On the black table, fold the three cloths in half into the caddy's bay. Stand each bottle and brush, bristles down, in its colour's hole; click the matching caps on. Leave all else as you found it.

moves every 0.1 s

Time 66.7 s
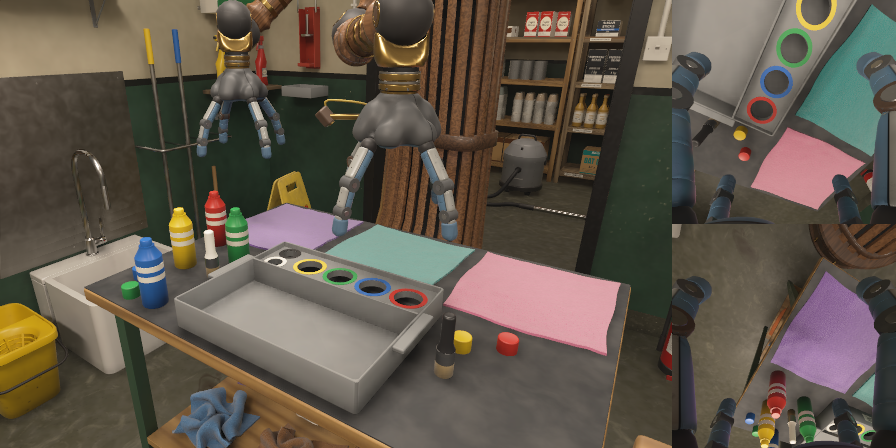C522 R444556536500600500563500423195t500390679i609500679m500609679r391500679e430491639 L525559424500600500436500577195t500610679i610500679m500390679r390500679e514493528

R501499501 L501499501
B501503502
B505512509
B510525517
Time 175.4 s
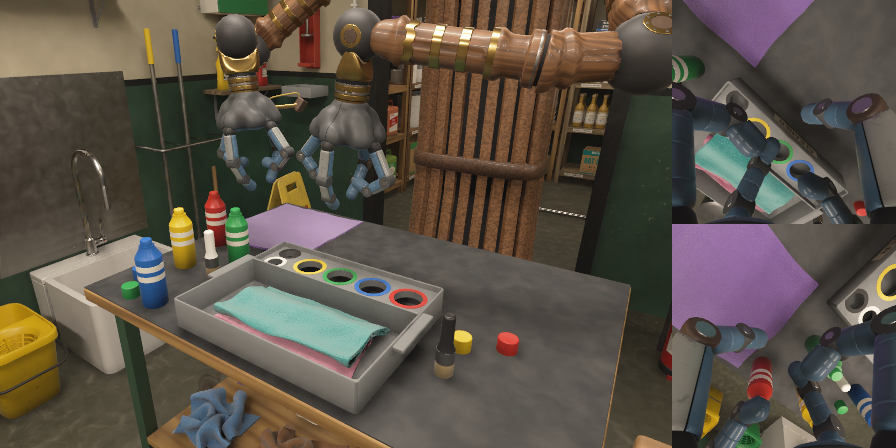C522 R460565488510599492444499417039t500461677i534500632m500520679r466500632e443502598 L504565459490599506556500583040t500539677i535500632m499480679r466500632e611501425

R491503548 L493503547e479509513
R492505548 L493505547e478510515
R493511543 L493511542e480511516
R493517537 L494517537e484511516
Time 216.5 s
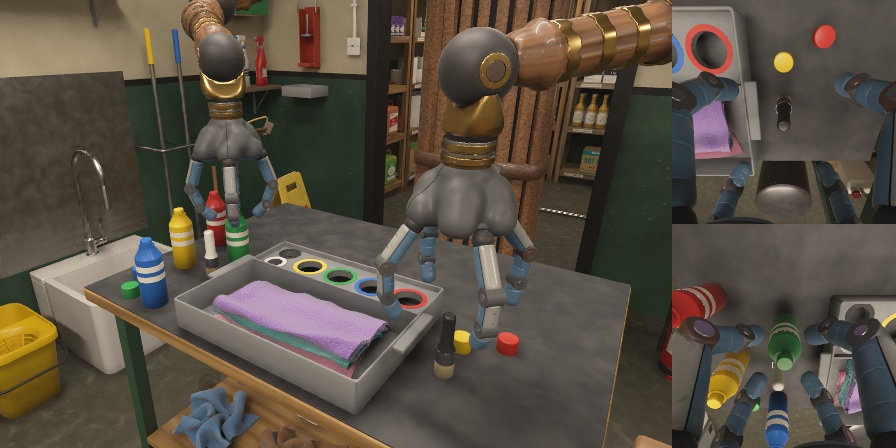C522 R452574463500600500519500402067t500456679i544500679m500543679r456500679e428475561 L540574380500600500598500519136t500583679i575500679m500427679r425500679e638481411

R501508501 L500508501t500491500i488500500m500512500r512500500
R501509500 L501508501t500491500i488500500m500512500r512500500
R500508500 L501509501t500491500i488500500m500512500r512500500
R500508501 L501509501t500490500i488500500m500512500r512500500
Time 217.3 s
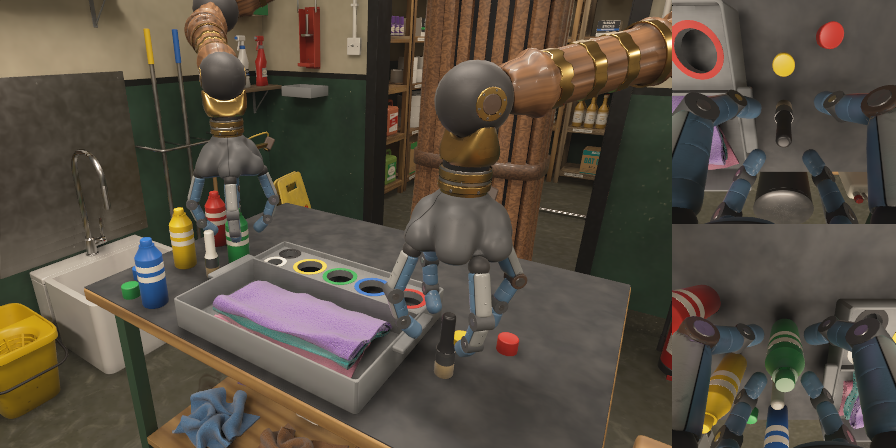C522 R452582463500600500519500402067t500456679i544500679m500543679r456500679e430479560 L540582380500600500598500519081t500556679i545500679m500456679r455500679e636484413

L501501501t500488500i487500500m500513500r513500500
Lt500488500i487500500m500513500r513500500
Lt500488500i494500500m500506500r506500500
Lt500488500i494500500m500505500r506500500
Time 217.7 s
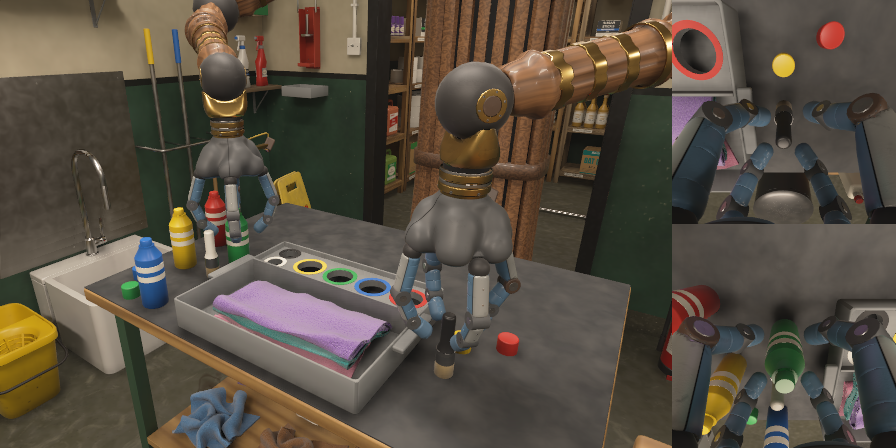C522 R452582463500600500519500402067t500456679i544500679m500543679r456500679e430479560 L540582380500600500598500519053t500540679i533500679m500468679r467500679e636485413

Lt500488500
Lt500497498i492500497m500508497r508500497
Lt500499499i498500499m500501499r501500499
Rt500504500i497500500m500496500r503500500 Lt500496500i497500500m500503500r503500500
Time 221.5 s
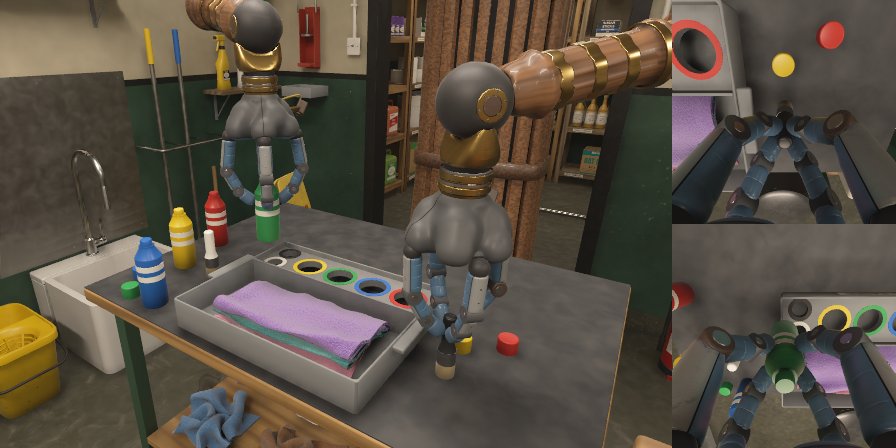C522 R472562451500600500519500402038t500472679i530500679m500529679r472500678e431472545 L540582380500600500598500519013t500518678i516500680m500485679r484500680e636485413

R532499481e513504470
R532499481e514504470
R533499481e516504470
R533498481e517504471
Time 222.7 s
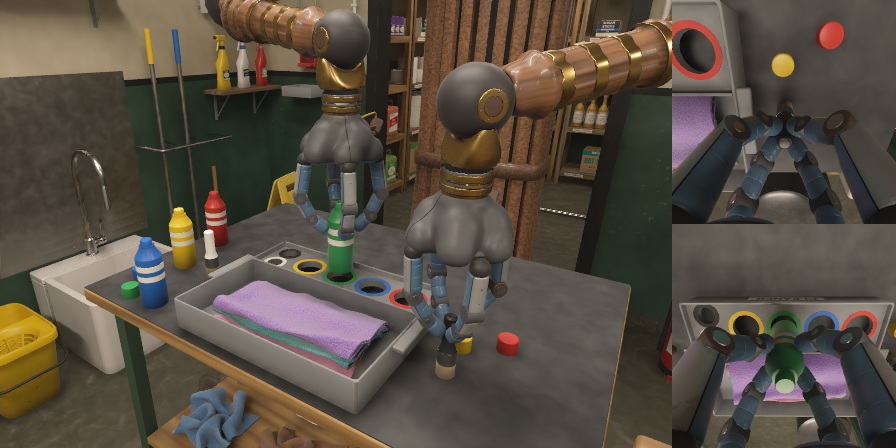C522 R504568430500600501519501402038t500472679i530500679m500529679r472500678e449477516 L540582380500600500598500519013t500518678i516500680m500485679r484500680e636485413

R499506502499500500500
R499503502
hold
R500499501
hold
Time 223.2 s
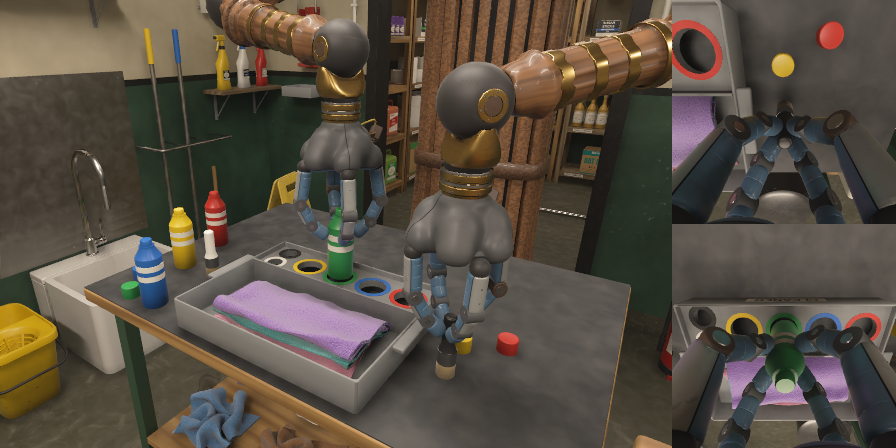C522 R504570430500600500519500402038t500472679i530500679m500529679r472500678e449478517 L540582380500600500598500519013t500518678i516500680m500485679r484500680e636485413

hold
hold
hold
R499499502
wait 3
R500500502
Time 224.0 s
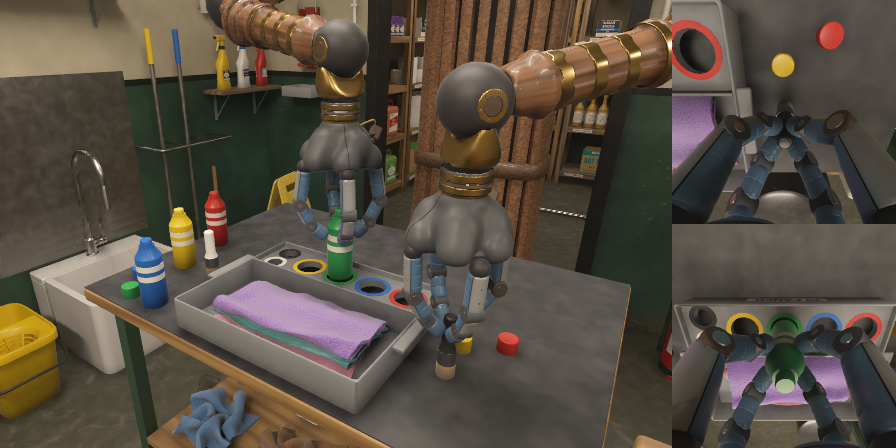C522 R504570431500600500519500402038t500472679i530500679m500529679r472500678e449478517 L540582380500600500598500519013t500518678i516500680m500485679r484500680e636485413

R500502502
R500503502
R500503501
R500503501
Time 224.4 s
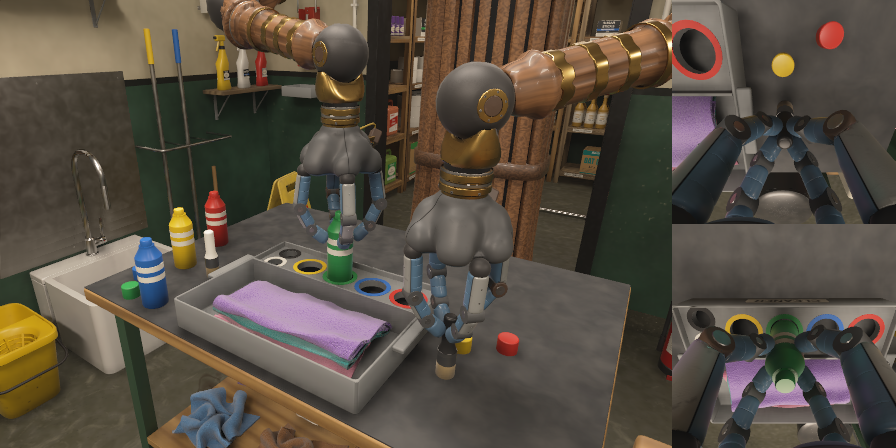C522 R504572431500600500519500402038t500472679i530500679m500529679r472500678e449479517 L540582380500600500598500519013t500518678i516500680m500485679r484500680e636485413

R500503502
R500505502 Li486499492r513500493
R500507502
R501508501
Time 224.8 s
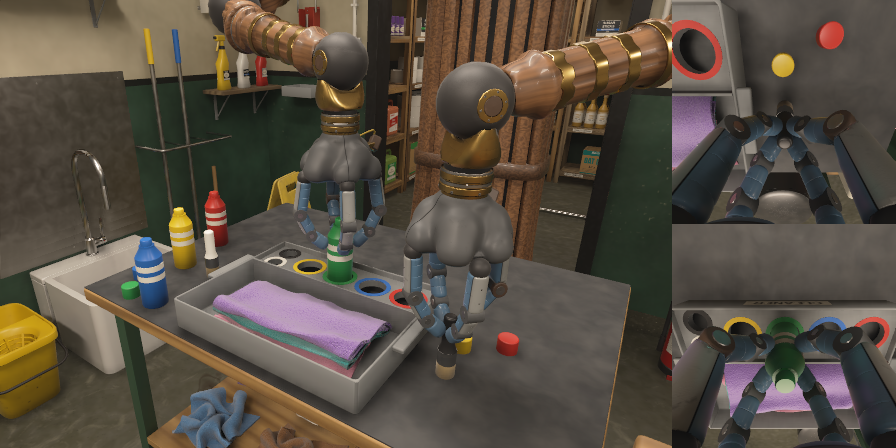C522 R504575431500600500519500402038t500472679i530500679m500529679r472500678e450481518 L540582380500600500598500519013t500518678i516500680m500485679r484500680e636485413

R500507501
R500507501
R500508501
R500508501i487501495m501488495
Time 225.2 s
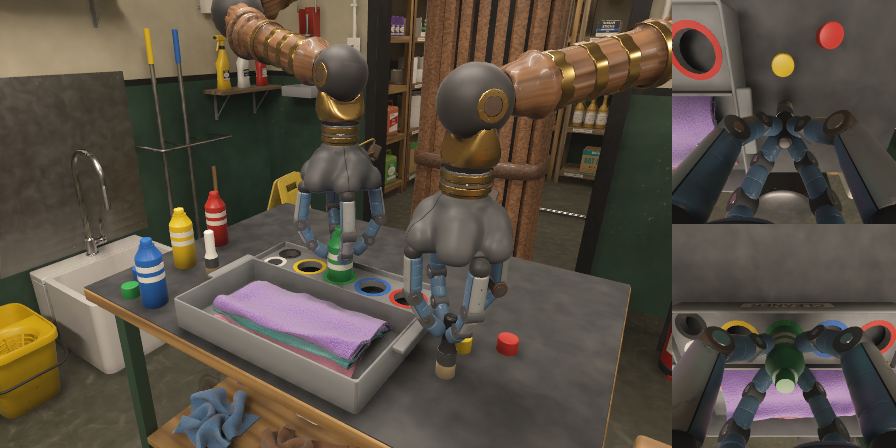C522 R504579431500600500519500402038t500472679i530500679m500529679r472500678e451483518 L540582380500600500598500519013t500518678i516500680m500485679r484500680e636485413

R500507502e503502497
R500504502e502500497
hold
hold
Rt500504498i494500497m501494498r505500498
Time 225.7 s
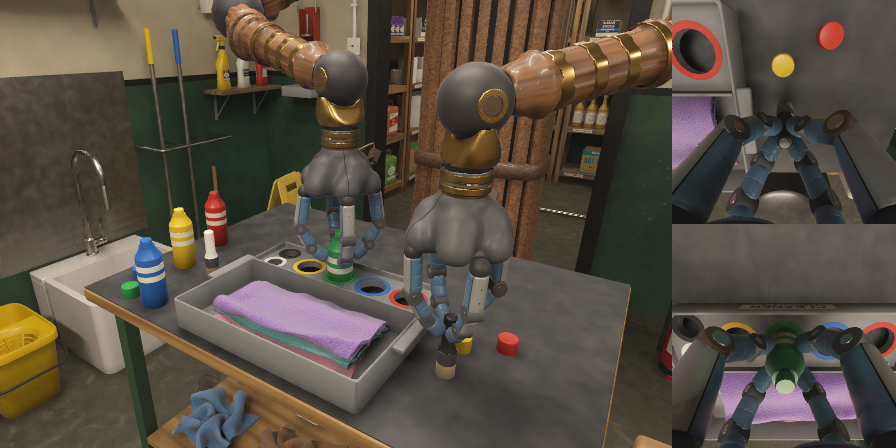C522 R504580431500600500519500402038t500472679i530500679m500529679r472500678e451483517 L540582380500600500598500519013t500518678i516500680m500485679r484500680e636485413

Rt500499500i499500500m500499500r501500500
Ri501500500m500501500r499500500
Rt500499500i502500500m500502500r498500500
Rt500498500i502500500
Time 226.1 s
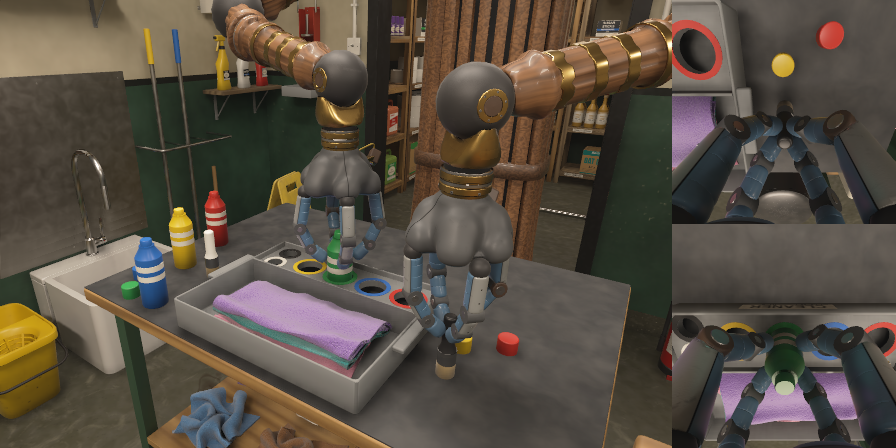C522 R504580431500600500519500402042t500470679i532500679m500532680r469500679e451483517 L540582380500600500598500519013t500518678i516500680m500485679r484500680e636485413

Rt500497500i503500500m500502500r497500500
R500500501t500491500i508500500m500508499r491500500
Rt500487500i512500500m500512499r487500500
Rr490500500
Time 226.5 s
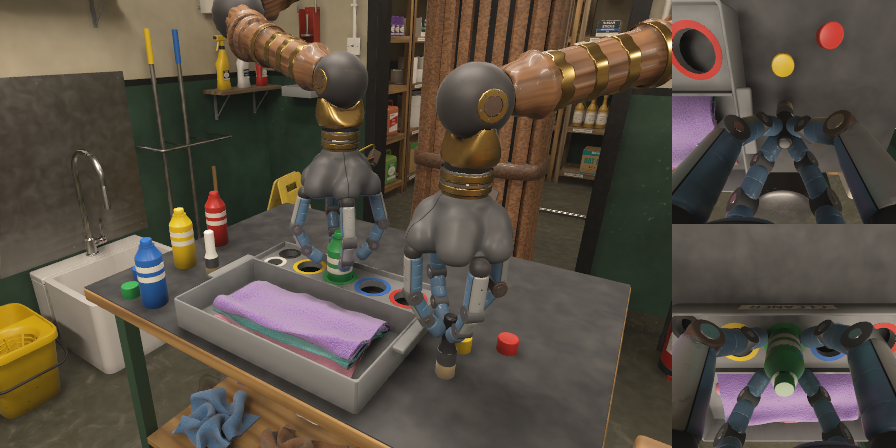C522 R504581431500600500519500402061t500459679i540500679m500540679r460500679e451483517 L540582380500600500598500519013t500518678i516500680m500485679r484500680e636485413

Rt500495500i505500500
hold
hold
R500497502 L500497501
R500492502 L500492501
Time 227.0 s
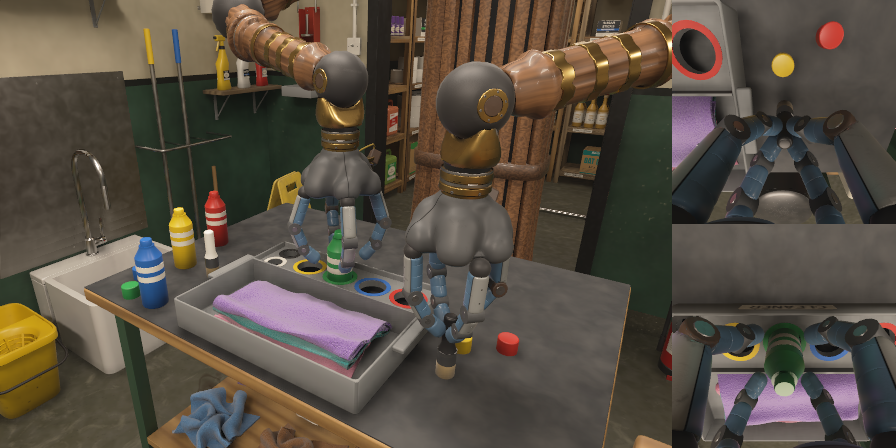C522 R504580431500600500519500402068t500456679i543500679m500544679r457500679e451483518 L540582380500600500598500519013t500518678i516500680m500485679r484500680e636485413

R500486501 L500484501e497491495
R500481501 L500478502
R500478502 L500475501
R500477501 L500475502
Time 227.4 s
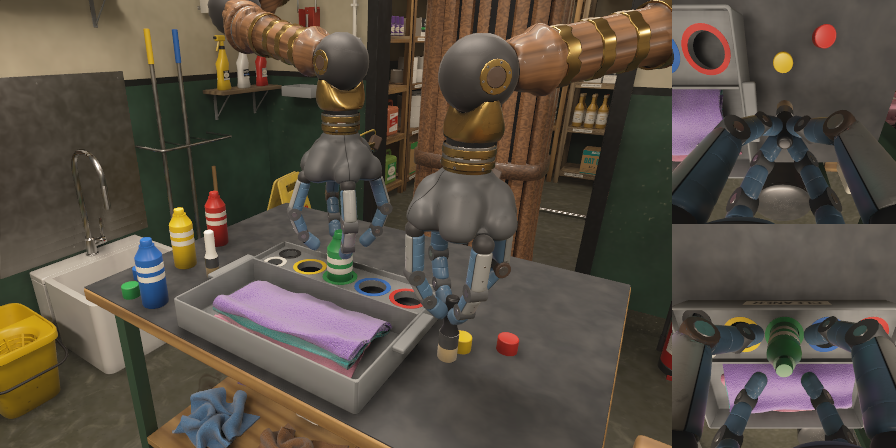C522 R504573431500600499519500402068t500456679i543500679m500544679r457500679e449480518 L540574380500600500598500519013t500518678i516500680m500485679r484500680e638481411

R498477503e495488498 L499475503
R494479506e493488500 L498476508
R487483511e489491509 L496481518
R479490519e485495518 L493488531
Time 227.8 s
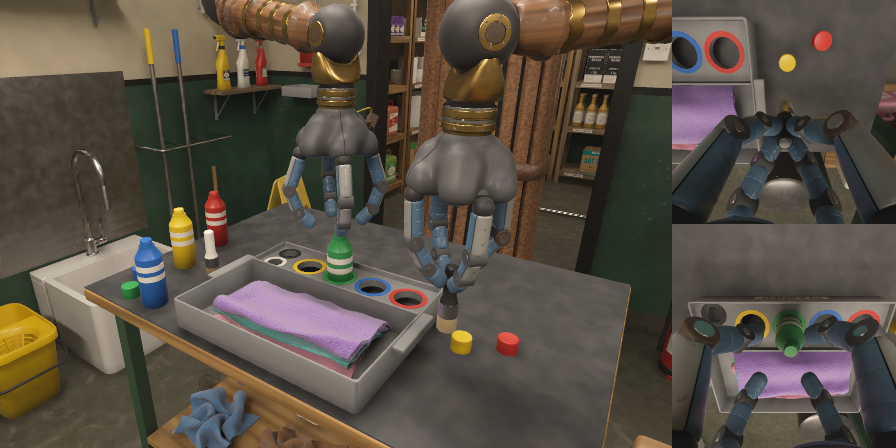C522 R501564433500600500519500402068t500456679i543500679m500544679r457500679e445476520 L539564383499600500598501519013t500518678i516500680m500485679r484500680e640477410

R472495524 L491494540
R470498526 L490498543e492504501
R470499525 L490499542
R471499524 L490498541
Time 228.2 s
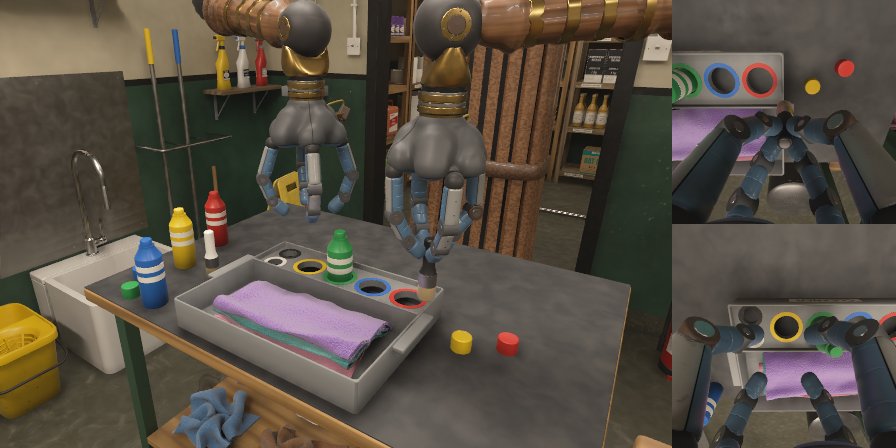C522 R488563443500600499519499402068t500456679i543500679m500544679r457500679e437475533 L535563401500600499598500519013t500518678i516500680m500485679r484500680e638479410

R471499525e486496527 L491499542
R471499525e486493527 L491499542
R471499525 L490499542
R471499525 L490499541
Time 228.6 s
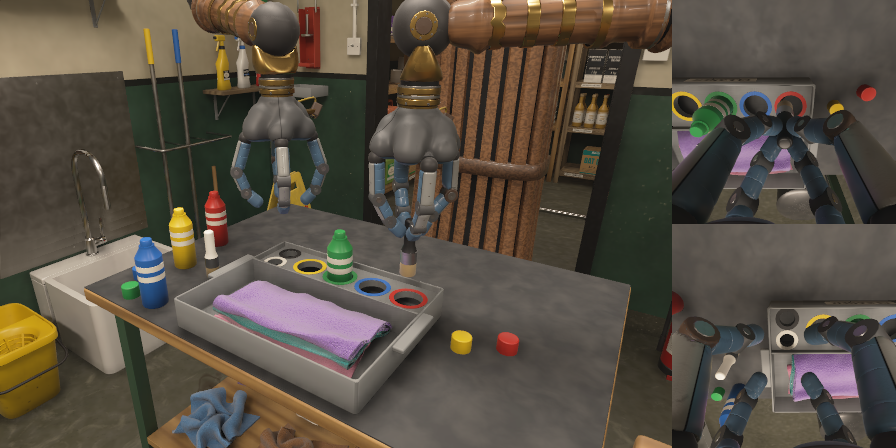C522 R475563453500600499519499402068t500456679i543500679m500544679r457500679e431473546 L530563419500600500598500519013t500518678i516500680m500485679r484500680e634483412

R470499526 L487499540e479506503
R470499526 L482499537e473504503
R471499526 L477499533e468505504
R472500527 L473500529e465505505
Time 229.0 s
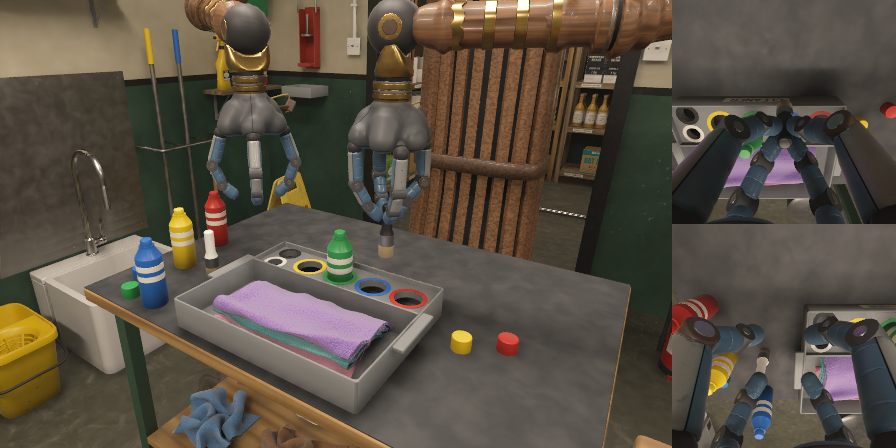C522 R462563465500600499519499402068t500456679i543500679m500544679r457500679e426471561 L522563435500600500598500519013t500518678i516500680m500485679r484500680e624485413

R473501526 L470500525
R475500525 L468499522
R476500525e496493524 L468500520t500492496i487499494m501512493r513499494
R475500525e497493523 L467500520
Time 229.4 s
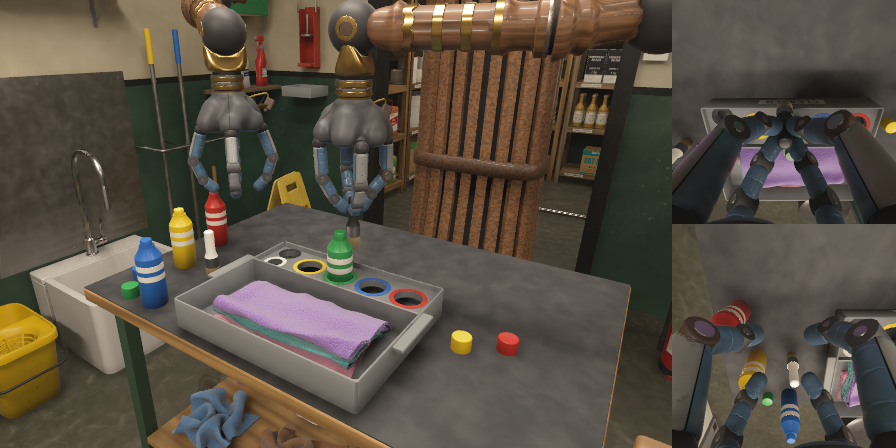C522 R450563476500600499519499402068t500456679i543500679m500544679r457500679e424468574 L508563444500600500598500519013t500518678i516500680m500485679r484500680e608487416

R475500525e498494524 L467500520
R476500525e499495524 L467499520
R478500523e499494521 L469500518
R480501521 L470501515
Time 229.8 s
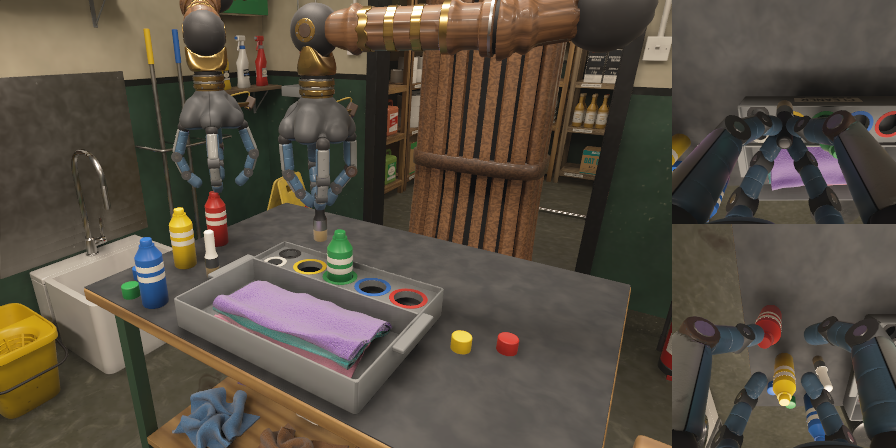C522 R439564486500600499519499402068t500456679i543500679m500544679r457500679e423465586 L493563453501600500598499519013t500517678i516500680m500485679r484499680e592486421

R486502515 L474502510
R494503507 L480503503
R500504502 L485505497
R502504500 L487506495e485496506
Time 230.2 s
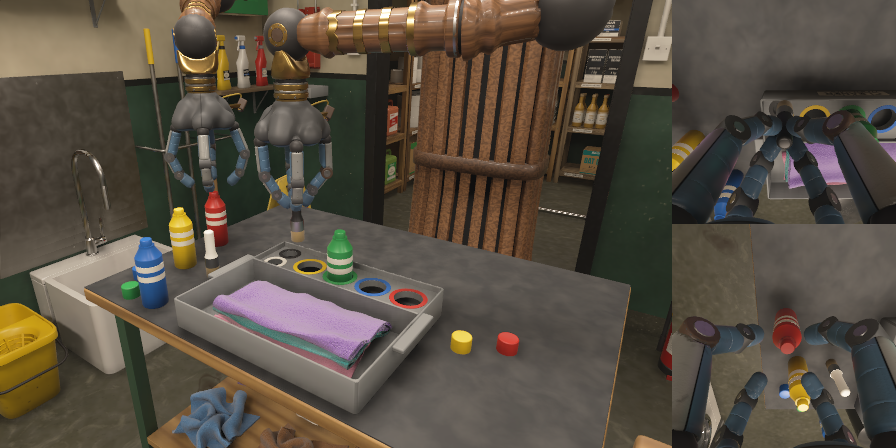C522 R434566491500600500519500402068t500456679i543500679m500544679r457500679e423465591 L482565455501600500598499519013t500517678i516500680m500485679r484499680e582486426

R502503500 L490507497
R501503500 L496508499
R501502501 L500508501
R502501501 L502506501
